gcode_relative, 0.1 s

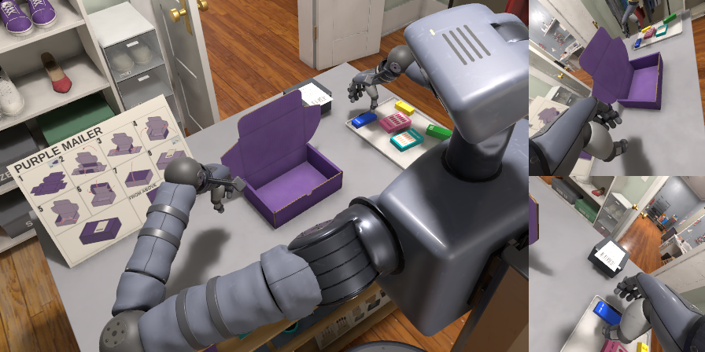R 630 -305 102, -1 1 -100, 99 12 0, 59, tips 15 10 124, 21 84 125, 4 84 126, -13 84 122, -27 86 109. L 465 243 173, 0 0 -100, -71 70 0, 29, tips 15 -25 125, 21 -69 125, 4 -68 125, -12 -69 122, -28 -71 110. Base. Camera -218 448 988, 62 -29 -73, -50 -86 -8

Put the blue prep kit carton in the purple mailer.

T1 G91 G1 X3.7 Y-6.0 Z-8.8 A-0.3 B0.0 C-1.2 S58.9
T2 G91 G1 X0.0 Y0.0 Z0.0 A0.0 B0.0 C0.0 S28.7
